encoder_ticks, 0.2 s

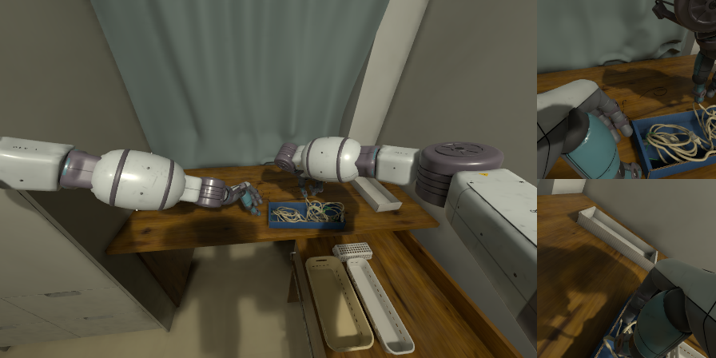R joints 104 26 -104 78 -118 102 -47, 817 -192 207, 0 -5 -100, 17 -98 5, 8, tips 21 38 153, 24 78 155, 9 55 93. L joints 119 43 -127 112 32 -29 122, 710 46 226, 1 -53 -85, -100 -2 0, 41, tips 21 -27 153, 30 -88 154, 6 -89 154. Torso joints 521. Base. Head 0 36. Camera 173 0 751, 81 0 -58, 0 -100 0
3232,2339,866,2933,704,3213,1514,8,21,38,153,24,78,155,9,55,93,3398,2535,603,3320,2411,1715,3432,41,21,-27,153,30,-88,154,6,-89,154,521,0,0,2048,2049,2453

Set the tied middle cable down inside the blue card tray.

3227,2324,867,2914,705,3214,1518,8,21,38,153,24,78,155,9,55,93,3398,2535,603,3319,2411,1716,3433,40,21,-27,153,30,-89,154,6,-89,154,521,0,0,2048,2049,2452
